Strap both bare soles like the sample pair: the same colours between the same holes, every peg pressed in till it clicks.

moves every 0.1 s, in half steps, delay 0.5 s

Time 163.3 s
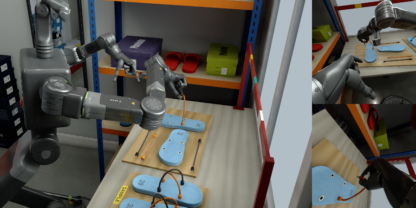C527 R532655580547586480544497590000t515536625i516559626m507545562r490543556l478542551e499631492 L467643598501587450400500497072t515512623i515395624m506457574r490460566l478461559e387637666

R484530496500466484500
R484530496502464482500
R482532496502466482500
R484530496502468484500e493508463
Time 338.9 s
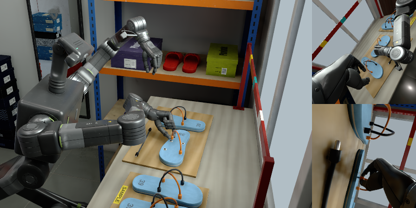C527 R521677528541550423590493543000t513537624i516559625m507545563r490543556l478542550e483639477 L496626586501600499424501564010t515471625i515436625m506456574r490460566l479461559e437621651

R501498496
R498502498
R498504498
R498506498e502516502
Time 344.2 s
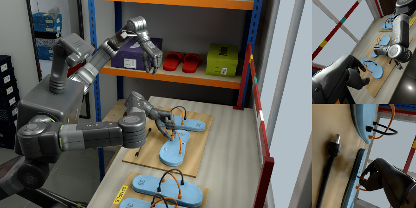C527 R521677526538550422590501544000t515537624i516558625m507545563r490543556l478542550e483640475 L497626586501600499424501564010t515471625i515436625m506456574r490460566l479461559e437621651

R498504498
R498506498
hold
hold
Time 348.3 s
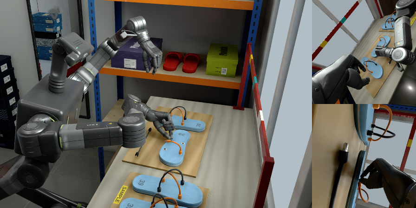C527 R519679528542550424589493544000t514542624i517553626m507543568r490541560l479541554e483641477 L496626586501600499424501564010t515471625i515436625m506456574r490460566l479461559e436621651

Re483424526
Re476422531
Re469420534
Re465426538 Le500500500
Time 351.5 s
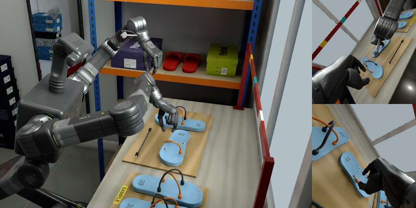C527 R518668526500596473599497488012t515528624i515566625m507543574r490540566l479539559e480620463 L497626586501600499424501564010t515471625i515436625m506456574r490460566l479461559e437621651

R491500479527522491500
R492500481528524489500
R492500483528524487500
R492504485528524485500
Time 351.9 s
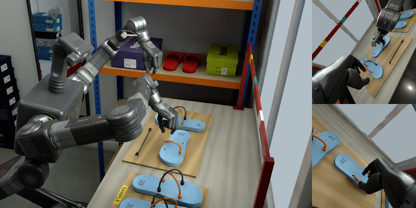C527 R517668523500600495596498471011t515529624i515566625m507543574r490540566l479539559e479620454 L497626586501600499424501564010t515471625i515436625m506456574r490460566l479461559e436621651

R492508485526522485500
R491510489522520487500
R493510491520518486500
R495508493513514490500e499508492
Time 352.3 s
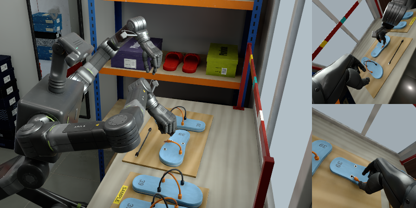C527 R516668520508599514590499456011t515529624i515566625m507543574r490540566l479539559e478624445 L497626586501600499424501564010t515471625i515436625m506456574r490460566l479461559e436621651

R497506496509510493500
hold
hold
hold
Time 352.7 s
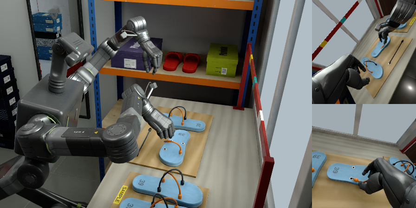C527 R515670518522593530581500442011t515529624i515566625m507543574r490540566l479539559e477628439 L497626586501600499424501564010t515471625i515436625m506456574r490460566l479461559e436621651

R498502502496504503500
R499506506493508507500
R503512510489510511500
R506518513489512511500
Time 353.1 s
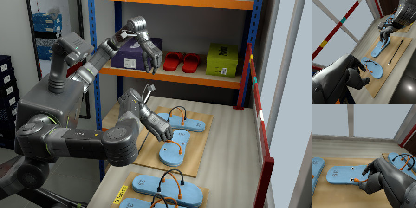C527 R515671517529589535577500436011t515529624i515566625m507543574r490540566l479539559e477630438 L496626586501600499424501564010t515471625i515436625m506456574r490460566l479461559e436621651

R506524513491508507500
R505526509496504503500
R503520504
R502514502i500499500
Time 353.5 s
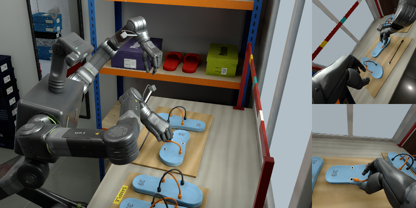C527 R515672518528591532575500434011t515529624i515566625m507543574r490540566l479539559e478629441 L496626585501600499424501564010t515471625i515436625m506456574r490460566l479461559e436621651

R500506500500500500500
hold
hold
Ri500499500
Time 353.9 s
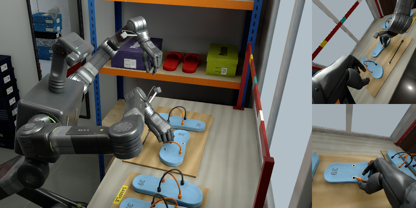C527 R516677520524594524571500429011t515529624i515566625m507543574r490540566l479539559e480631448 L497626586501600499424501564010t515471625i515436625m506456574r490460566l479461559e436621651

R498496500495498493500
R496492501490496485500
R495486505486492480500
R495482507484488482500e499476520
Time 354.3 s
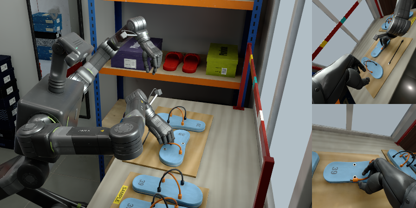C527 R517679521524594524571500429010t515529624i515565625m507543574r490540566l479539559e481632449 L496626586501600500424501564010t515471625i515436625m506456574r490460566l479461559e436621651

R495480509482486482500e497470520
R495482511484486482500
R495488511484490482500
R495494507484494484500
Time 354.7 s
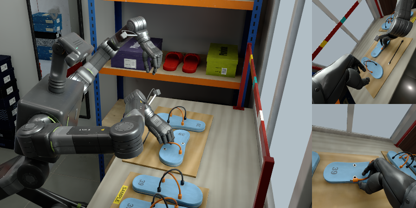C527 R517678521528594521572494430010t515529624i515565625m507543574r490540566l479539559e481631450 L497626586501600499424501564010t515471625i515436625m506456574r490460566l479461559e436621651

R496496503489496489500
hold
hold
hold
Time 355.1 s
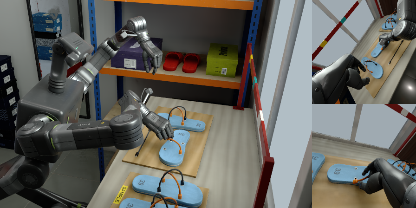C527 R517675523539591513576476439010t515529624i515565625m507543574r490540566l479539559e480626454 L497626586501600499424501564010t515471625i515436625m506456574r490460566l479461559e436621651

R498498498501496506500i500499499
R498500498500490514500t500504499i500494498m500500499r500501499l500500499
R498502498496484520500t500501500i500499500m499500500r500501500l500499500
R498502498489476521500
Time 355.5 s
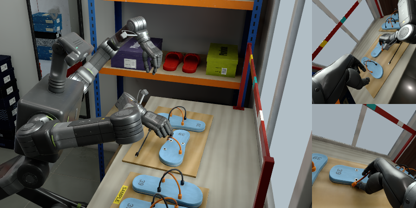C527 R516674524546588508575466444010t515529624i515565625m507543574r490540566l479539559e481624458 L497626586501600499424501564010t515471625i515436625m506456574r490460566l479461559e436621651

R496502498487472521500t501504499i501497499m500500499r500500499l500500499
R494502499487470521500t501510498i501491498m500500497r500500497l501500497
R494502501487470521500t500498501i499501501m500500501r500499500l500500501e492486481
R494500501486470518500t500500501i499500500m500500501r500500501l500500501
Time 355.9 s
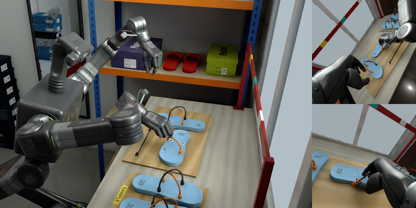C527 R516675524542590509579469446008t515530624i515562624m507543574r490540566l479539559e480625456 L497626586501600499424501564010t515471625i515436625m506456574r490460566l479461559e436621651

R492498501486470516500t499495501i499505501m500500502r500500502l500500502
R492498503488468517500
R492500503488468515500
R490500503488468513500
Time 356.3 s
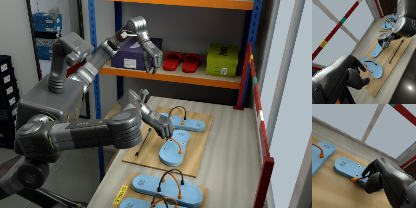C527 R515676524526596508591478464001t516535623i516558624m506543572r490541565l479539558e479624451 L497626586501600499424501564010t515471625i515436625m506456574r490460566l479461559e436621651

R490500503489468511500
R492498503491468509500
R494500501495474507500
R494498499499482508500
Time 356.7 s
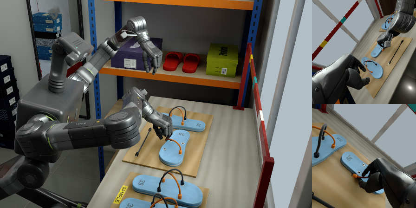C527 R514676524512599502598488487006t515532624i515561625m506543574r490540566l479539559e478622447 L496626586501600499424501564010t515471625i515436625m506456574r490460566l479461559e436621651

hold
hold
hold
R501500492501506496500
